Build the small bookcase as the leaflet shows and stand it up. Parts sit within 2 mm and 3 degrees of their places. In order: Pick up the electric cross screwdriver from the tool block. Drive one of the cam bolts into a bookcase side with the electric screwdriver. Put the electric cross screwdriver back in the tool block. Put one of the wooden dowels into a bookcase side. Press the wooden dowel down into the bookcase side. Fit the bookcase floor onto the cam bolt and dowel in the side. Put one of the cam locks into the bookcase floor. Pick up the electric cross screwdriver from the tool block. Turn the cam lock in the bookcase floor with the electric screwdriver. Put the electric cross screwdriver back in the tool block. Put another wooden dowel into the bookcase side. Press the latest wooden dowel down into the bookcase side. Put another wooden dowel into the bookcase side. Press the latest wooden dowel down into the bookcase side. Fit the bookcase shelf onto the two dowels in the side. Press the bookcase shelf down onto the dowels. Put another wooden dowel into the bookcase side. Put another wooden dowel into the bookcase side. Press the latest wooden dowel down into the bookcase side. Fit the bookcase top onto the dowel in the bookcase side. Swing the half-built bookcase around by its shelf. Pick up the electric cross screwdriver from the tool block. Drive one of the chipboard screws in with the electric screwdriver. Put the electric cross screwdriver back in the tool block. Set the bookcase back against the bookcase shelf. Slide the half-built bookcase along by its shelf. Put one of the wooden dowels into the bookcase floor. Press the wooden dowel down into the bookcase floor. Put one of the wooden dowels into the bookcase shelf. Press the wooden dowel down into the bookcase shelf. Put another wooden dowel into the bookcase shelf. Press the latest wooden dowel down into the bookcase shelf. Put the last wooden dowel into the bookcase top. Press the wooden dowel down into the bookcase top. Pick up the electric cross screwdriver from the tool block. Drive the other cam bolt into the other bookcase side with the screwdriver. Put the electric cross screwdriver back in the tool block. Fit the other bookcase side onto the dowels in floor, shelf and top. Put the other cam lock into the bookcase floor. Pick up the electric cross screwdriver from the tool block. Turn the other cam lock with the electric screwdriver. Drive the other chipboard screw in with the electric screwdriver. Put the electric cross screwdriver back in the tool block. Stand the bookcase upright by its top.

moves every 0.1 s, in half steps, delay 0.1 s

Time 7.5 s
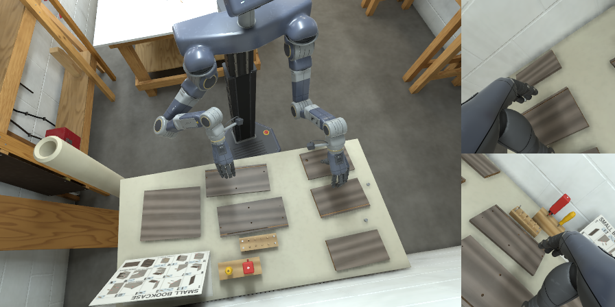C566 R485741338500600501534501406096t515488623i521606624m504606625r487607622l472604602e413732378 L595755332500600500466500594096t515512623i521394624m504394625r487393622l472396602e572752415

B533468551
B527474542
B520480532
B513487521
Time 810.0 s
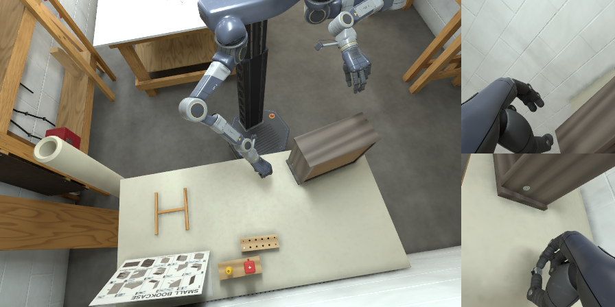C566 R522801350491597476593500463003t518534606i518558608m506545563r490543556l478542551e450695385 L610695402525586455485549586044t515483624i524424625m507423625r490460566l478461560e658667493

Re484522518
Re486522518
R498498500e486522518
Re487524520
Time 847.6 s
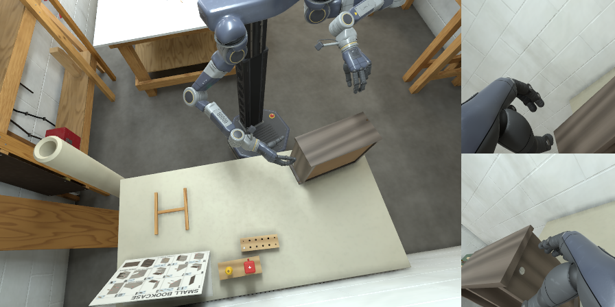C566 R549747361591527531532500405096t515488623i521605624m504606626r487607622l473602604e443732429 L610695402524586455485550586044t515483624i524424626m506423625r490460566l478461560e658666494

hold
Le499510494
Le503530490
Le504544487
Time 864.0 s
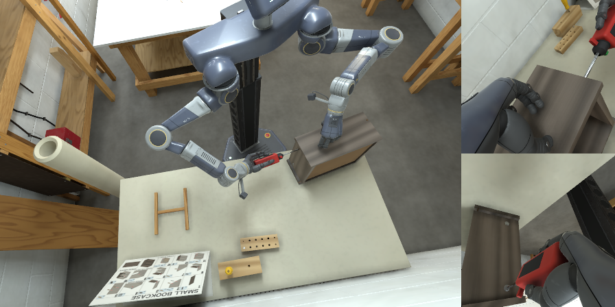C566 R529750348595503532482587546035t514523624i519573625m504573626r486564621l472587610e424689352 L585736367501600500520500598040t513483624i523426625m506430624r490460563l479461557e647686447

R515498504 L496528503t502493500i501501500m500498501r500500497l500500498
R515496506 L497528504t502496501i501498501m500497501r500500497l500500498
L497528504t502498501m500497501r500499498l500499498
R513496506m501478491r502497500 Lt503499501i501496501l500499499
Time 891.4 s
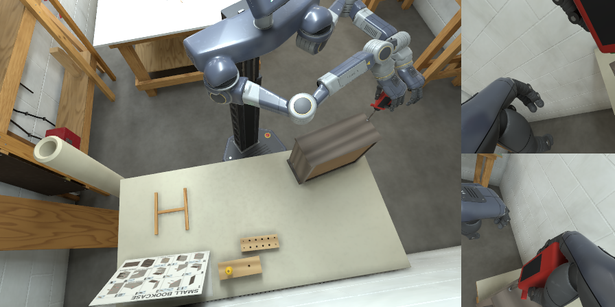C566 R641703392504600503582498442035t509522623i519571625m505574626r487565621l472587610e552675365 L674724405515596476450529582044t515483624i523424625m506424625r490459566l479461560e620685509

hold
R496526497
hold
hold
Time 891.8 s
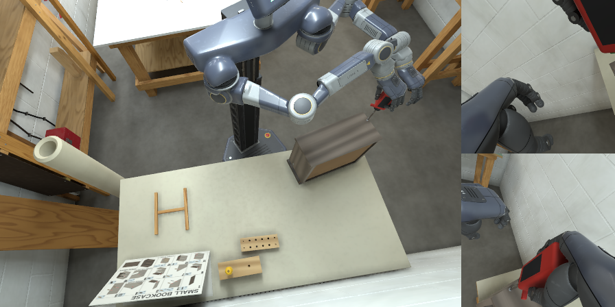C566 R641703391504600503582498442035t509522623i519571625m505574626r487565621l472587610e552675365 L674724405515596476450529582044t515483624i523424625m506424625r490459566l479461560e620685509

hold
hold
R496528499
hold
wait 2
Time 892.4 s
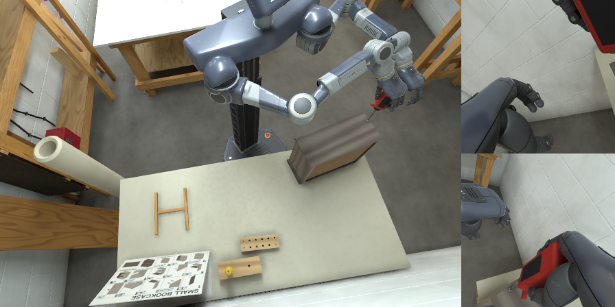C566 R641703392504600503582498442035t509522623i519571625m505574626r487565621l472587610e552675365 L674724405515596476450529582044t515483624i523424625m506424625r490459566l479461560e620684509

hold
R496526497
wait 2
R496528497
hold
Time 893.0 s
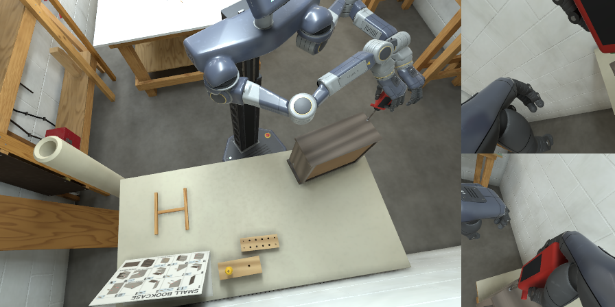C566 R641703391504600503582498442035t509522623i519571625m505574626r487565621l472587610e552675365 L674725405515596476450529582044t515483624i523424625m506424625r490459566l479461560e620685509

hold
hold
R496522497
R496518497
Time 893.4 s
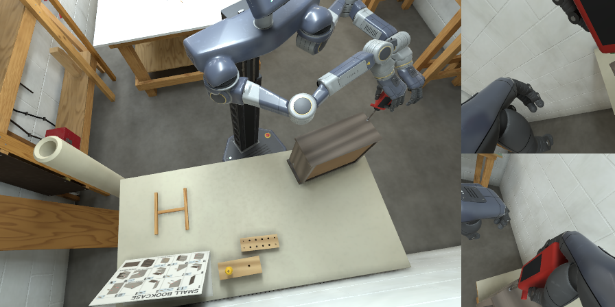C566 R641703391504600503582498442035t509522623i519571625m505574626r487565621l472587610e552675365 L674724405515596476450529582044t515483624i523424625m506424625r490459566l479461560e620685509

R496512499
R496508499
hold
hold
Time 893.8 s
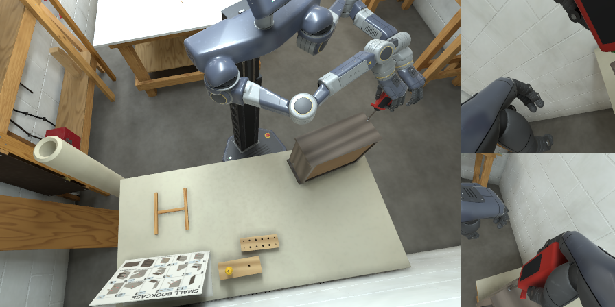C566 R641703391503600503581499441036t510522623i519572625m505574626r487565621l472587610e552675366 L675725405515596476450529582044t515483624i523424625m506424625r490459566l479461560e620684509

R494508501t510550475i501470489r501496499
hold
hold
R494508501
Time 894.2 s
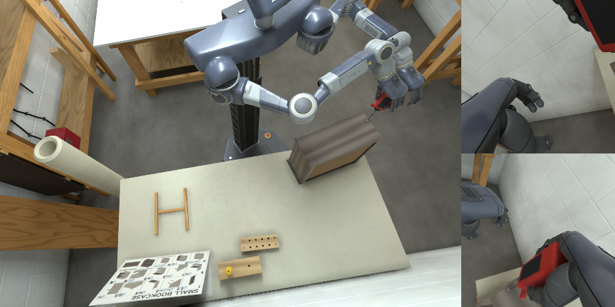C566 R641703391503600503581499441035t510523623i522571625m505574626r487564621l472587610e552675366 L674725405515596476450529582044t515483624i523424625m506424625r490459566l479461560e620684509

R494508499502502500500
R494508499m499480493r501498499
R492508499502502500500
R492508499502502498500
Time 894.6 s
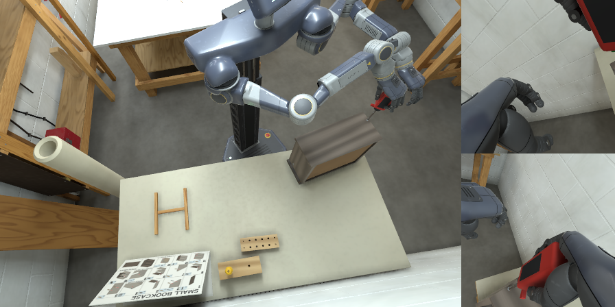C566 R640703391504600504581499441035t510523623i522571625m506575626r487564621l472587610e551675364 L674725405515596476450529582044t515483624i523424625m506424625r490459566l479461560e620684509

Rr501495499
R494508499502502500500
hold
Rt510550474r500499499
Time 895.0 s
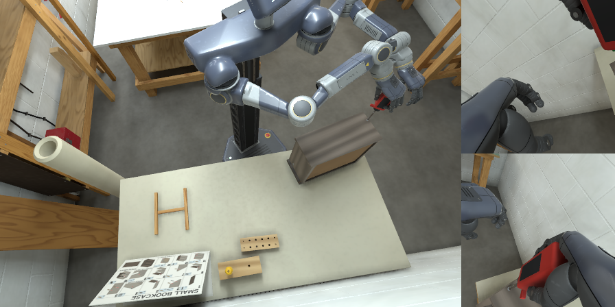C566 R640703390506600504580498441035t510523623i522571625m506574626r488564621l472587610e551676363 L674725405515596476450529582044t515483624i523424625m506424625r490459566l479461560e620684509

hold
R496510501
R496514501r501494498
R496518501
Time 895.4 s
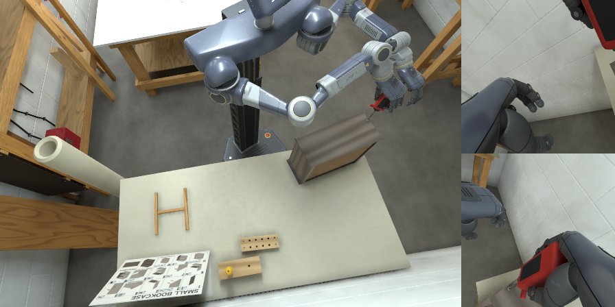C566 R640703390506600504581498441035t509523623i522571625m506575626r487565621l472587610e551676363 L674725405515596476450529582044t515483624i523424625m506424625r490459566l479461560e620684509

R498522500
R498524500
hold
R498526498
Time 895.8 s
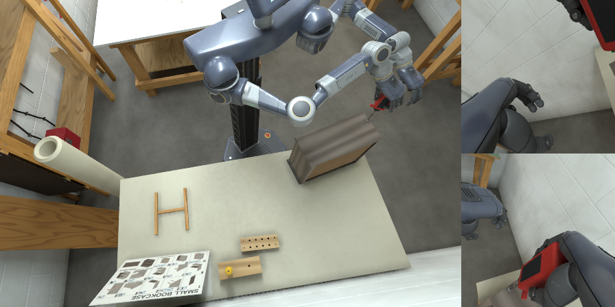C566 R640703391506600504581497442035t508523623i523571625m506575626r487564621l472587610e551676363 L674724405515596476450529582044t515483624i523424625m506424625r490459566l479461560e620684509

hold
R496526499503504504500
hold
hold
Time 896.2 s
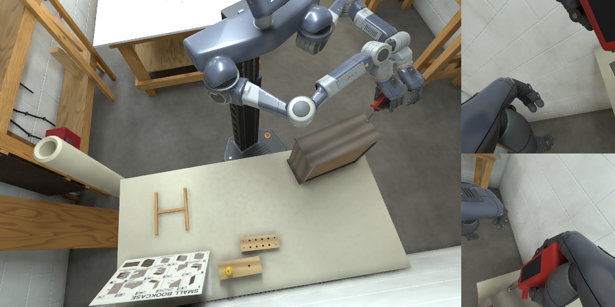C566 R640703391506600505581497442035t507523623i523570625m506575626r487564621l472587610e551676363 L674725405515596476450529582044t515483624i523424625m506424625r490459566l479461560e620685509

hold
hold
R496528499
hold
hold
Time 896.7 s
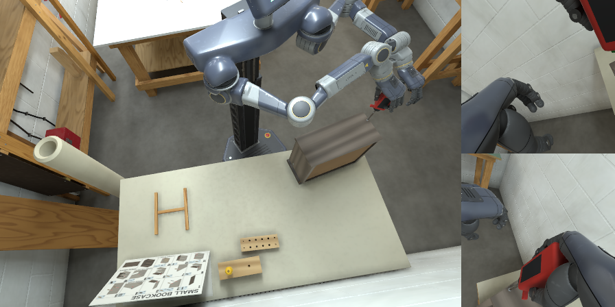C566 R640703391506600504581497442035t507523623i523570625m506575626r487564621l472587610e551676363 L674724405515596476450529582044t515483624i523424625m506424625r490459566l479461560e620685509

hold
hold
hold
R496526499
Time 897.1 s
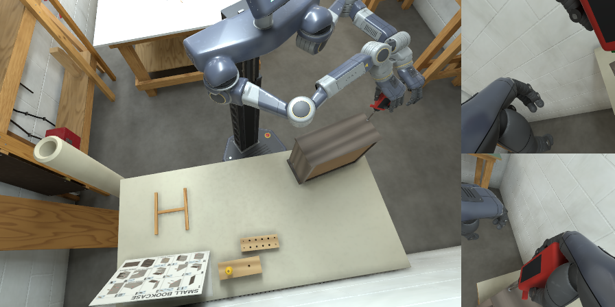C566 R640703391506600505582497442035t507523623i523570625m506575626r487564621l472587610e551676363 L674724405515596476450529582044t515483624i523424625m506424625r490459566l479461560e620685509

hold
hold
R496528499
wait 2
R496526499
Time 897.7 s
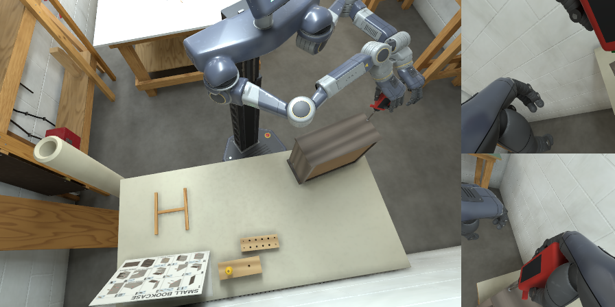C566 R640703391506600505581497442035t507523623i523570625m506575626r487564621l472587610e551676363 L674724405515596476450529582044t515483624i523424625m506424625r490459566l479461560e620685509

hold
hold
R496520499
R496510499
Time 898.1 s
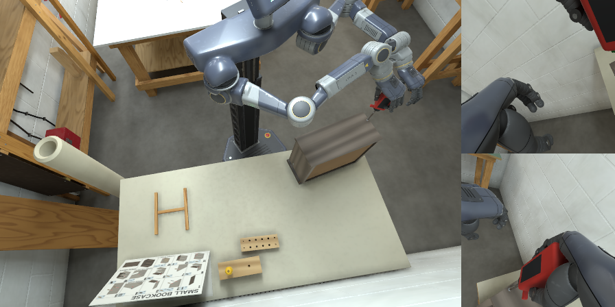C566 R640703391506600505581498442035t507523623i523570625m506575626r487564621l472587610e551676363 L674725405515596476450529582044t515483624i523424625m506424625r490459566l479461560e620685509

R496498501
R496484501
R494468501
R492458503
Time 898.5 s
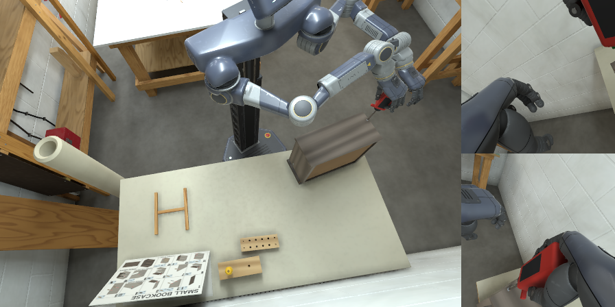C566 R640700390505600505580499441035t509522623i522571625m506575626r487564621l472587610e551674364 L675725405515596476450529582044t515483624i523424625m506424625r490459566l479461560e620684509

R492470503r501496499
hold
hold
R498498500t510550475m499481494r500497499
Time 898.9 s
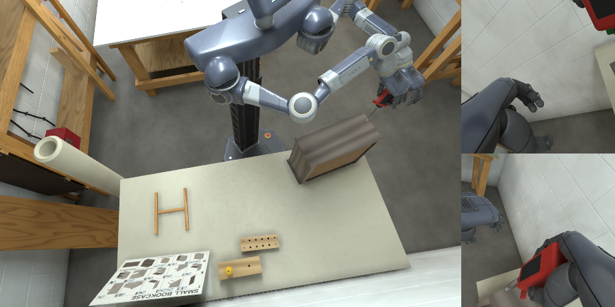C566 R640697391505600505580499440035t509522623i523571625m506575626r488564621l472587610e551673365 L674724405515596476450529582044t515483624i523424625m506424625r490459566l479461560e619684509

hold
hold
R479488477
R461482449500502500500
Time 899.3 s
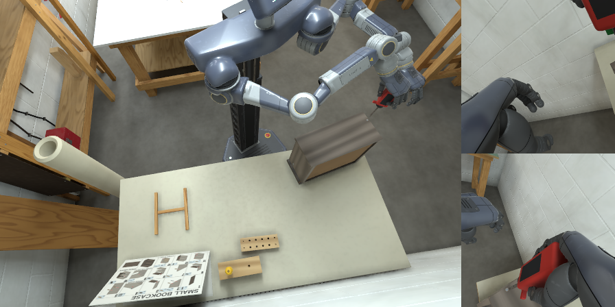C566 R639696389505600505580499440035t509523623i522571625m505575626r487564621l472587610e551673363 L675725405515596476450529582044t515483624i523424625m506424625r490459566l479461560e619684509

R448478424500506500500e463498436
R440478415500506500500e457500433
R438480411500506500500e451500432
R440486413500506500500
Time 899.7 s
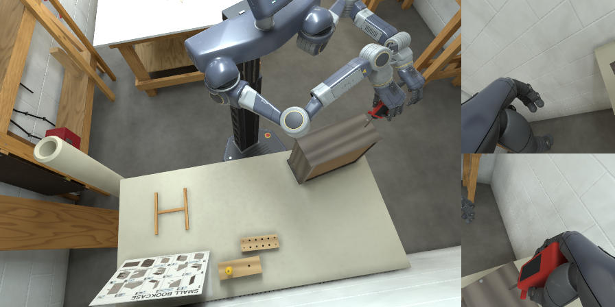C566 R627692371505600505578499437035t509523623i522571625m505575626r487564621l472587610e541673348 L674725405515596476450529582044t515483624i523424625m506424625r490459566l479461560e620685509

R442502413498510500500t509550475r501498499
R444520413498512500500
R446526410500514500500e441524449
R446528410500514502500r501494498
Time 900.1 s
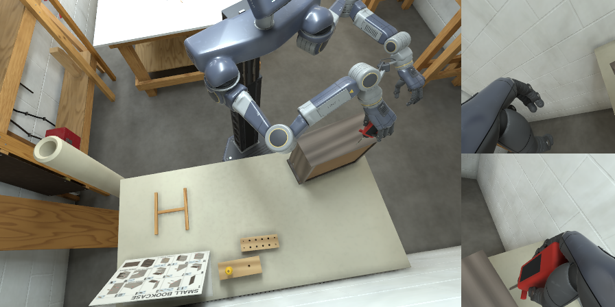C566 R615696351506600504572498430035t508523623i522571625m505575626r487565621l472587610e528678336 L675725405515596476450529582044t515483624i523424625m506424625r490459566l479461560e619685510

R446530410500514502500
R446528412498514500500
R446528412498514500500t509549475r501496499e439522470
R446528412500514500500e438524474
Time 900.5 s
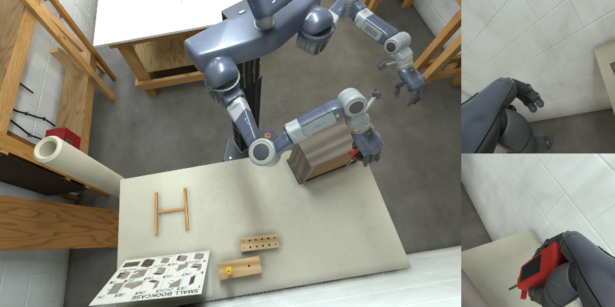C566 R604703332506600503564498423035t508523623i522571625m505575626r487564621l472587610e514684328 L674725405515596476450529582044t515483624i523424625m506424625r490459566l479461560e619685510

R442528415500514500500e439524478
R439530419498514500500e439524482
R429532425498516500500e433528485
R422532432500516500500e430532489
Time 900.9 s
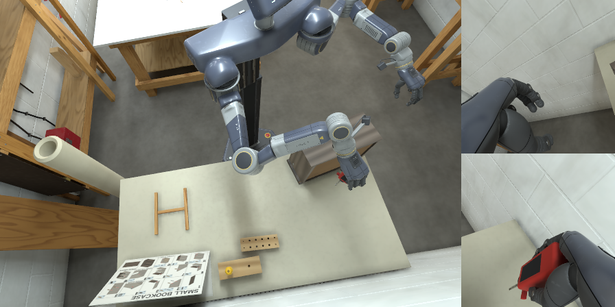C566 R591710313506600502555498417035t508523623i522571625m505575626r487564621l472587610e500690324 L675725405515596476450529582044t515483624i523424625m506424625r490459566l479461560e619685510

R419532436500516500500e428530493
R419532438498516500500e429528497
R419532436498516500500e432526501
R421532436500516500500e434524505
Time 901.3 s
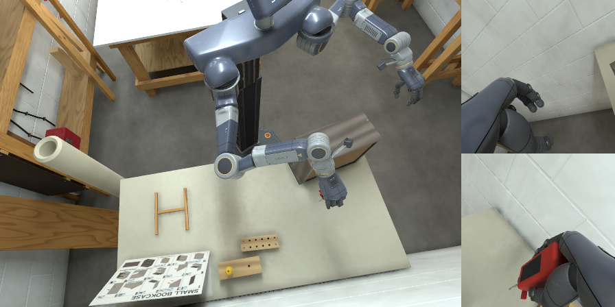C566 R573718299507600501545498410035t508523623i522571625m505575626r487564621l472587610e484697323 L674725405515596476450529582044t515483624i523424625m506424625r490459566l479461560e619685510

R421532436500516500500e439528510
R419532436498516500500e441524512
R419534438500516500500e443520514
R419532438500516500500t508549475e450522517
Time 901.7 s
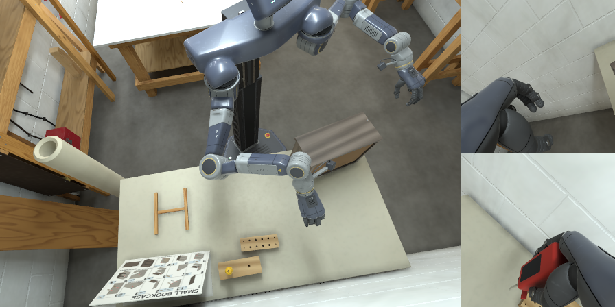C566 R556726285507600500533498406035t508523623i522571625m505575626r487564621l472587610e471702326 L674725405515596476450529582044t515483624i523424625m506424625r490459566l479461560e619685510

R419532436498516500500e454520518
R419532436498516500500e458516518
R421532436498516500500e464516517
R421534438500516500500e470516516
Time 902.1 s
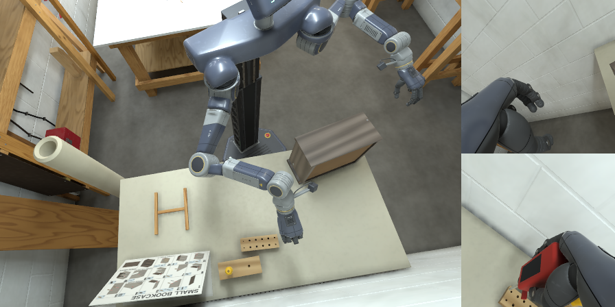C566 R539734270506600498522497402035t508523623i522571625m505575626r487564621l472587610e461706330 L674725405515596476450529582044t515483624i523424625m506424625r490459566l479461560e619685510

R421532438500516500500e474510514
R421532438498516500500e478508513
R421532438498516500500e481506511
R419532438498516500500e487504508
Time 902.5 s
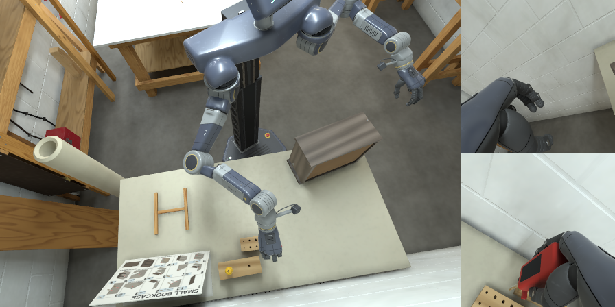C566 R522742256506600498510497401035t508523623i522571625m505575626r487564621l472587610e456709333 L674725405515596476450529582044t515483624i523424625m506424625r490459566l479461560e619685510

R421530438498516500500e492502503
R423530440498516500500e498500500
R437526450498514500500e504498497
R453518462498510500500e505496495
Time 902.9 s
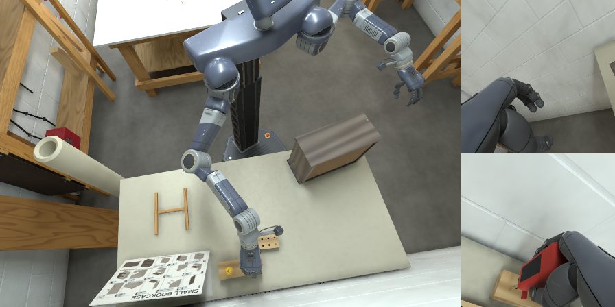C566 R505749243506600497498497400035t507523623i522571625m505575626r487565621l472587610e454709334 L674724405515596476450529582044t515483624i523424625m506424625r490459566l479461560e619685510

R473508481
hold
hold
hold
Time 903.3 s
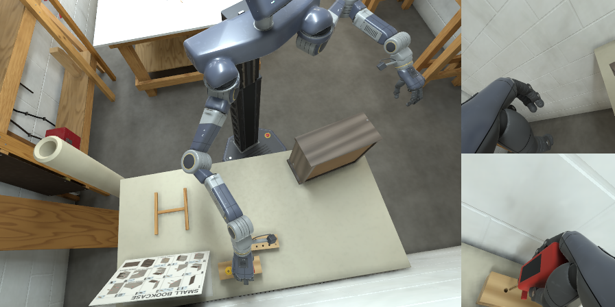C566 R502751240506600496496496400035t507523623i522571625m506575626r487565621l472587610e454709334 L674725405515596476450529582044t515483624i523424625m506424625r490459566l479461560e619685510

R500496502
hold
R500502500502502500500
R498512498502506498500
R498518500502506498500
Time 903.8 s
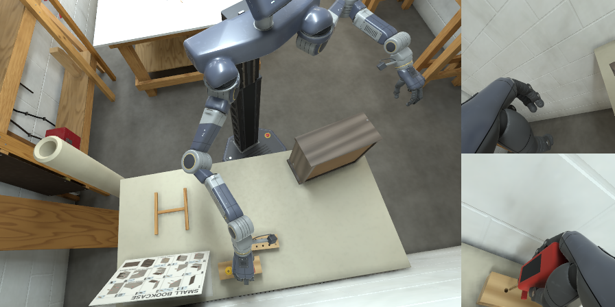C566 R502752240506600497495497400035t507523623i522571625m505575626r487565621l472587610e456709333 L674725405515596476450529582044t515483624i523424625m506424625r490459566l479461560e619685510

R498516500
R500514502
R500512502
R501508504
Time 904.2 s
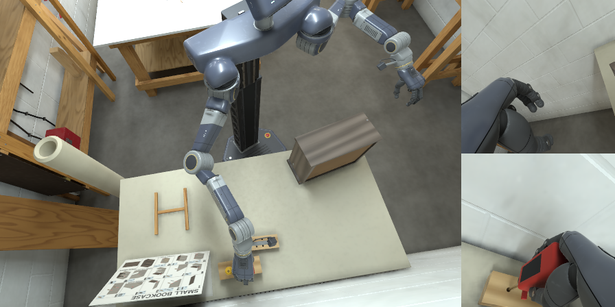C566 R502756240507600497493498400035t507523623i522571625m505575626r487565621l472587610e457711334 L674725405515596476450529582044t515483624i523424625m506424625r490459566l479461560e619685510

hold
R498496502
hold
hold
hold
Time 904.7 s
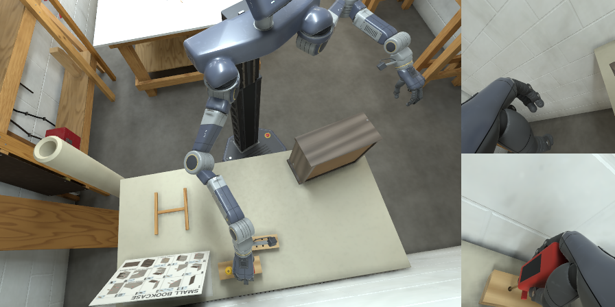C566 R502757240507600497493498400035t507523623i522571625m506575626r487565621l472587610e457711334 L674725405515596476450529582044t515483624i523424625m506424625r490459566l479461560e619685510

hold
R501496504
R503496504
Rt508549476
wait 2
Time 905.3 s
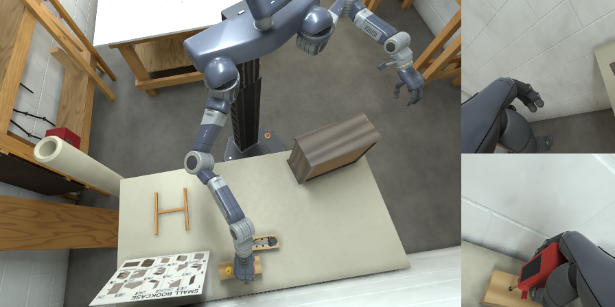C566 R503757240507600497493498400035t507523623i522571625m505575626r487565621l472587610e457711334 L674725405515596476450529582044t515483624i523424625m506424625r490459566l479461560e619685510

R498514502
R498532502
R498542502
R498540502
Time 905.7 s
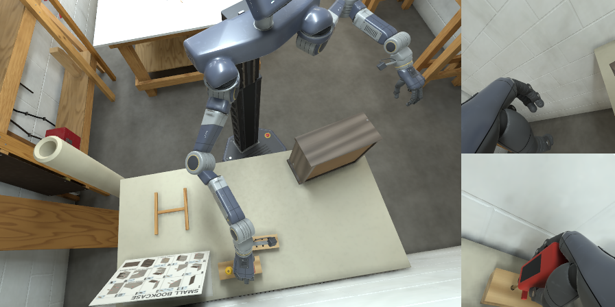C566 R503763240507600497493498400035t507523623i522571625m506575626r487565621l472587610e458713335 L674725405515596476450529582044t515483624i523424625m506424625r490459566l479461560e619685510

R498538502
R498532502e508506501
R498518502e504500499
hold
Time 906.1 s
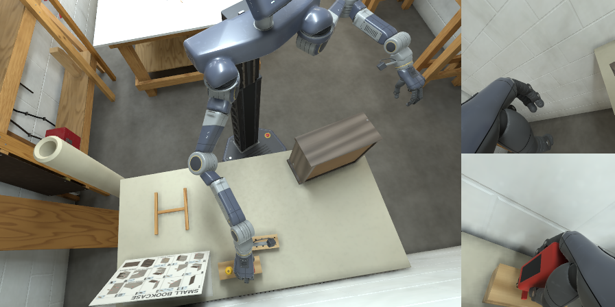C566 R502771240507600497493498400035t507523623i522571625m506575626r487565621l472587610e459715335 L674725405515596476450529582044t515483624i523424625m506424625r490459566l479461560e619685510

hold
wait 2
Lt500503500i500495501m500498500r500501501
Lt500512501i500486502m500490501r500504511l500501504
Lt500522500i498477500m499480501r498489540l501500525
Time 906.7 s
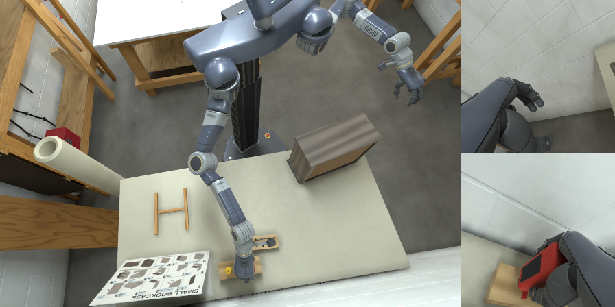C566 R502771240507600497493498400035t507523623i522571625m506575626r487565621l472587610e459715335 L674725405515596476450529582052t515486625i523418627m506421626r490461569l479461561e619685510

Lt500525499i498478498m498475500r497453554l497477546
Lt500518498i498485497m498480499r497435541l491443540
Li499493498r499452516l492442519
Lr500477499l495458497
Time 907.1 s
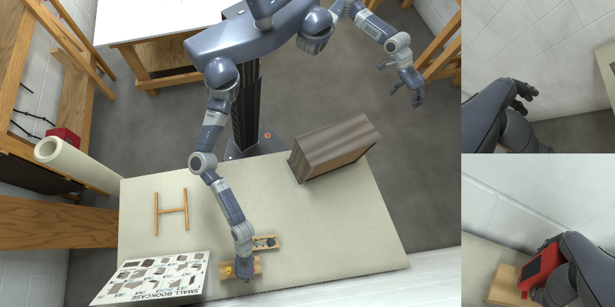C566 R502771240507600497493498400035t507523623i522571625m506575626r487565621l472587610e459715335 L674725405515596476450529582096t515511623i521395624m504395626r487404624l472414609e619685510

Lr500489498l501485494
R500498502t505539485i498478493m500485496r501496499 L496496501t500497501i500507501m500503500r500500499l501508503
Rt501514497i499492498m500495499r500499500 L481488492497504496500t500488501i500516501m500511499r500510499
Rt500499500i500501500m500501500r500501500l500501500 L465476480495510493500t500485501m500511500r500511500l500512503
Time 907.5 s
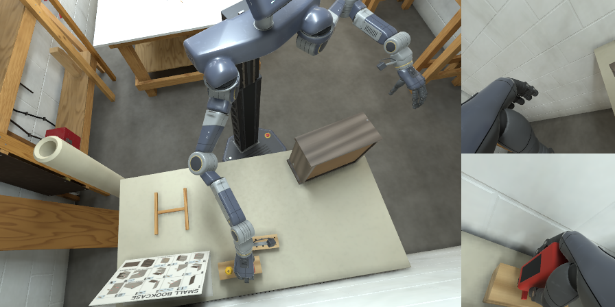C566 R503771240506600497493498400036t507522623i522571625m506575626r487565621l472587610e460715335 L673724404516595475451530582092t515508624i521403625m504398625r487402622l472410609e619685510

R498496502t500498500i501502500m499502500r500502500l500502499 L449466468492514489500t500488500i500512500m500512500r500511500l500511500
Rt500497500i501503500m500503500r500504500l500504499 L438458460490516487500t500490500i500512500m500512500r500512500e501518496
R498496502t500497500i500503500m500504500r500505500 L434456458490516485500t500488500i500512500m500512500r500511500
R498492502t504487500i499512500m499512499r501512500l500511496 L434456458490516485500t500488500i500511500m500512500r500512500
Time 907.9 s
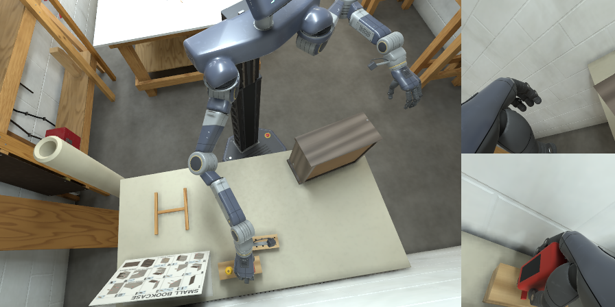C566 R502770240506600497493498400043t507519623i523575626m506579626r487568621l472589609e459715335 L661715396522592467464539585060t515492625i521419625m504414625r487417622l473422609e619687510

R498468502t506487501i499513500m499513499r501521500 L436458460490516485500t500490500i500505500m500511500r500505500l500502500
R498438502t506491501i499508500m499507500r500516500l500509496 L438460462490516487500t500497500i500503500m500505500r500505500l500502500e515500488
R498412502t504498501m499499500r500508500l500504498 L449466468490514489500t500497500m500504500r500503500e515496488
R492402503t502501500m499496500l499500500 L461474477493510493500t500497500i500503500m500501500e514500486
